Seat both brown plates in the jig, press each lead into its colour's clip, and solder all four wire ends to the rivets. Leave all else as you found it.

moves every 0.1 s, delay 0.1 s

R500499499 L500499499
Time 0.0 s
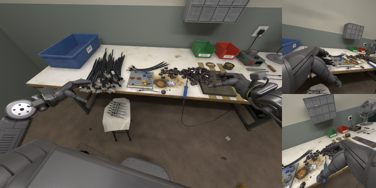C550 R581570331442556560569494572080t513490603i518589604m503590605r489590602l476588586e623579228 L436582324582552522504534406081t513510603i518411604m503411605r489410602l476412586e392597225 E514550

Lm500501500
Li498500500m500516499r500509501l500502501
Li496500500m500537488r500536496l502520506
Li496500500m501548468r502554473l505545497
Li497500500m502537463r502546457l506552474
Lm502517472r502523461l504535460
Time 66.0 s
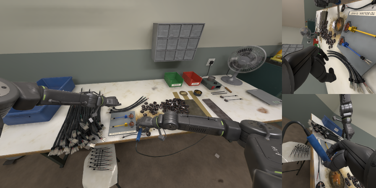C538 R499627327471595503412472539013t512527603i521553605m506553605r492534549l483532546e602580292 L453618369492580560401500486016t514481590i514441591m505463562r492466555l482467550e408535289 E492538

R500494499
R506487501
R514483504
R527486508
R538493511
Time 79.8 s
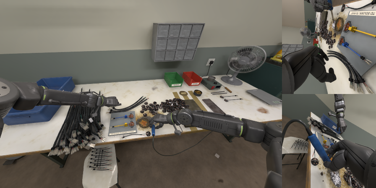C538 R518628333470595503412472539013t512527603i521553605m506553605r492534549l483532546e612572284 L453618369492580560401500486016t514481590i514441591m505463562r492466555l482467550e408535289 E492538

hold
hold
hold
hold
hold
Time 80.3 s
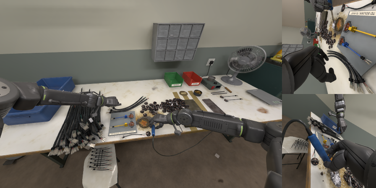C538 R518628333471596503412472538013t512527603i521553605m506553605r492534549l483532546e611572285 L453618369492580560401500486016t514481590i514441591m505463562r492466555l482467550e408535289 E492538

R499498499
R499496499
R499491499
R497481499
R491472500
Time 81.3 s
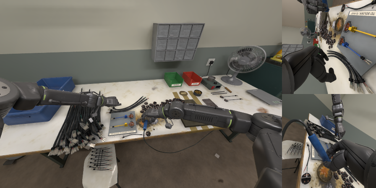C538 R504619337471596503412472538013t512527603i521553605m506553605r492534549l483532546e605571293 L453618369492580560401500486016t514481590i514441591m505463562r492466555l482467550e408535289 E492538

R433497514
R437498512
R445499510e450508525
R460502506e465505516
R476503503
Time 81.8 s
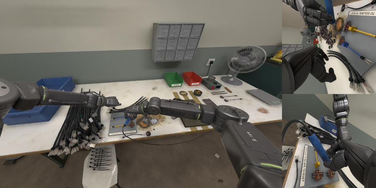C538 R479619342471596503412472538013t512527603i521553605m506553605r492534549l483532546e584575307 L453618368492580560401500486016t514481590i514441591m505463562r492466555l482467550e408535289 E492538

R489502500
hold
hold
hold
hold
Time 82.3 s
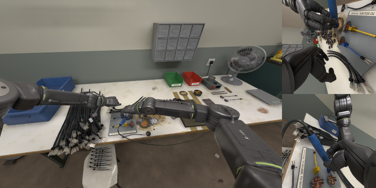C538 R475619343471596503412472538013t512527603i521553605m506553605r492534549l483532546e579576309 L453618368492580560401500486016t514481590i514441591m505463562r492466555l482467550e408535289 E492538

hold
hold
hold
hold
hold
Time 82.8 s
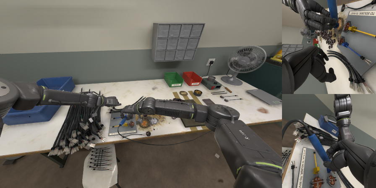C538 R475619343471596503412472538013t512527603i521553605m506553605r492534549l483532546e579576309 L453618368492580560401500486016t514481590i514441591m505463562r492466555l482467550e408535289 E492538

hold
R500501499
R501504499
R502508498499500501500
R502510498
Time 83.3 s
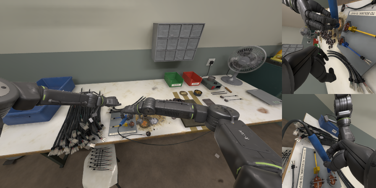C538 R475620343471596503412472538013t512527603i521553605m506553605r492534549l483532546e579577309 L453618368492580560401500486016t514481590i514441591m505463562r492466555l482467550e408535289 E492538

R502509498
R501507499
hold
hold
R500500499
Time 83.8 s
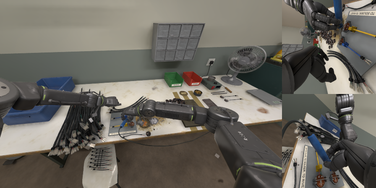C538 R475624342470595502412471539013t512527603i521553605m506553605r492534549l483532546e579578308 L453618368492580560401500486016t514481590i514441591m505463562r492466555l482467550e408535289 E492538

hold
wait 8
R500497499
R500496498
R501494495
R501494492
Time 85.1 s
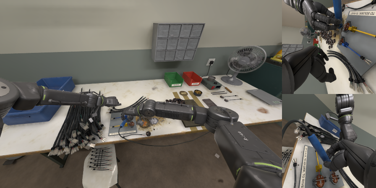C538 R475623342470595502412471539013t512527603i521553605m506553605r492534549l483532546e579578308 L453618368492580560401500486016t514481590i514441591m505463562r492466555l482467550e408535289 E492538

R501497490
R501501490
R501504493
R501504496
hold
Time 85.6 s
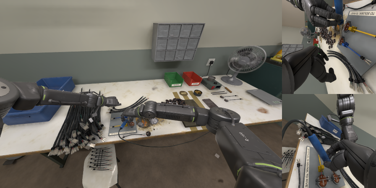C538 R476623340470595503412471539013t512527603i521553605m506553605r492534549l483532546e580579307 L453618369492580560401500486016t514481590i514441591m505463562r492466555l482467550e408535289 E492538

hold
hold
hold
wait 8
R500497499
R500495499
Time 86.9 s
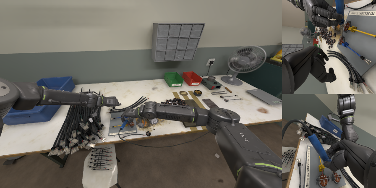C538 R476624339470595502412471539013t512527603i521553605m506553605r492534549l483532546e580579307 L453618369492580560401500486016t514481590i514441591m505463562r492466555l482467550e408535289 E492538

R500490499
R500486498
R500486498
R500488499
hold
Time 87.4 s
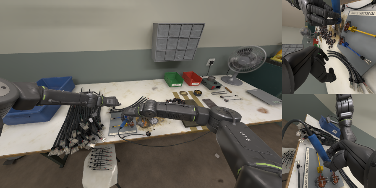C538 R476620339470595502412471539013t512527603i521553605m506553605r492534549l483532546e580578308 L453618369492580560401500486016t514481590i514441591m505463562r492466555l482467550e408535289 E492538

hold
hold
hold
R500497498
R502494499
R512491499502500498500
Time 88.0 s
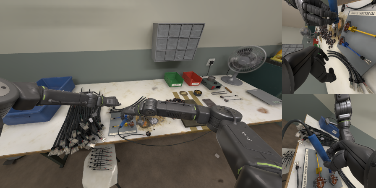C538 R476619339470595502412471539013t512527603i521553605m506553605r492534549l483532546e580577308 L453618369492580560401500486016t514481590i514441591m505463562r492466555l482467550e408535289 E492538

R524491500504500496500
R540495501507499494500
R552500502509498492500e536484484
R560505503511498491500
R564507503512498490500
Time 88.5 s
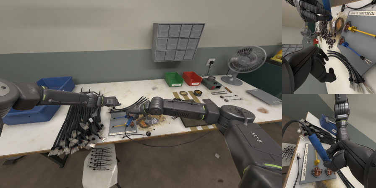C538 R487616340475597509411474536013t512527603i521553605m506553605r492534549l483532546e589573305 L453618368492580560401500486016t514481590i514441591m505463562r492466555l482467550e408535289 E492538

R565507503512498490500
R565508503511498489500
R565508503511498489500
R565508503511498489500
R566508503511498490500
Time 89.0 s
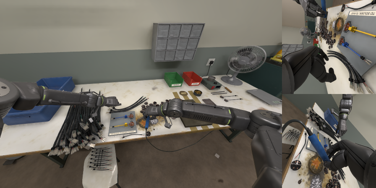C538 R513620343488596524406481530013t512527603i521553605m506553605r492534549l483532546e605568293 L453618369492580560401500486016t514481590i514441591m505463562r492466555l482467550e408535289 E492538

R565509502511498490500
R563511503512498489500
R557514502512498489500
R543524501512498489500
R528533500511498489500
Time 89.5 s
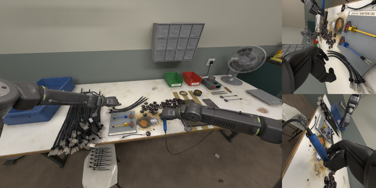C538 R539624345501592540404490524013t512527603i521553605m506553605r492534549l483532546e617565278 L453618369492580560401500486016t514481590i514441591m505463562r492466555l482467550e408535289 E492538

R513538500510498490500
R504537499509499492500e495514505
R500530498506499495500
R499523497
R499515498
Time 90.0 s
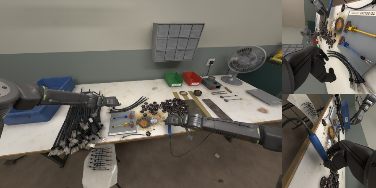C538 R547638346511585552402499522013t512527603i521553605m506553605r492534549l483532546e617569276 L453618369492580560401500486016t514481590i514441591m505463562r492466555l482467550e408535289 E492538

R499509498
hold
hold
hold
hold
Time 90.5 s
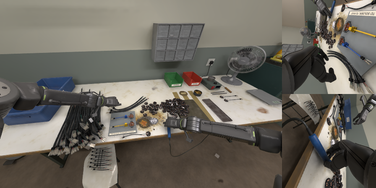C538 R547642346511584553402499521013t512527603i521553605m506553605r492534549l483532546e617571277 L453618369492580560401500486016t514481590i514441591m505463562r492466555l482467550e408535289 E492538

Rt502509497i499496499m500495498
R500500499t501500500i500499500m500499500
Rt500499500i500501500m500501500
Rt500498500i500502500m500502500
R500499499t500498500i500502500m500502500
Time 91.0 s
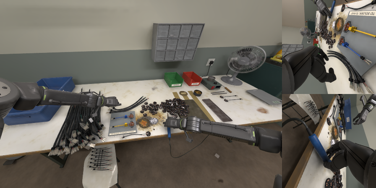C538 R547642346511584553402499521016t511525603i521554606m506554606r492534549l483532546e617571277 L453618369492580560401500486016t514481590i514441591m505463562r492466555l482467550e408535289 E492538

Rt500498500i500503500m500503500
R499496498t501491501i499508500m500509500r500500502l500500501
R499494496t501488501i499511500m499511500r500500503
R498488492t501490501l500501503
R497482488i499504499
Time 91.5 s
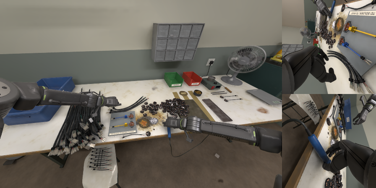C538 R547641345511584553402499521032t512518604i521562606m506562606r492534550l483532546e617570277 L453618369492580560401500486016t514481590i514441591m505463562r492466555l482467550e408535289 E492538

R496474485r500500502l500500502
R497468485
R496465486l500500501
R497467488r499500502l500500501
R498475492
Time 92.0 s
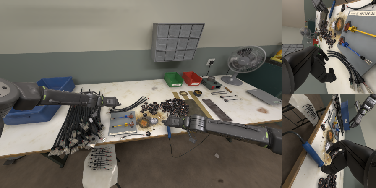C538 R546631340511584553402499521041t512512605i520566605m506567606r492534553l482532549e620566273 L453618369492580560401500486016t514481590i514441591m505463562r492466555l482467550e408535289 E492538

R498484495
R499492497r500500501
Rr500500501
hold
hold
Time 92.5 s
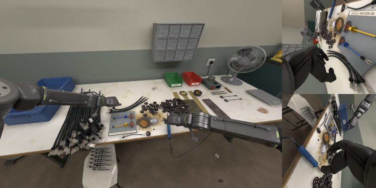C538 R545625338511584553402499521041t512512605i520566605m506567606r491534555l482532550e621564271 L453618369492580560401500486016t514481590i514441591m505463562r492466555l482467550e408535289 E492538

hold
hold
hold
hold
hold
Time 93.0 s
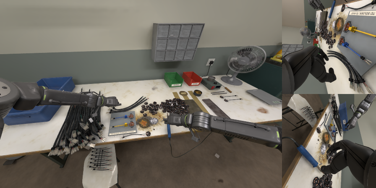C538 R545625338511584553402499521041t512512605i520566605m506567606r491534555l482532550e621564271 L453618369492580560401500486016t514481590i514441591m505463562r492466555l482467550e408535289 E492538

hold
hold
hold
hold
hold
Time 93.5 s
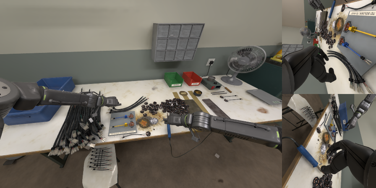C538 R545625338511584553402499521041t512512605i520566605m506567606r491534555l482532550e621564271 L453618369492580560401500486016t514481590i514441591m505463562r492466555l482467550e408535289 E492538

done
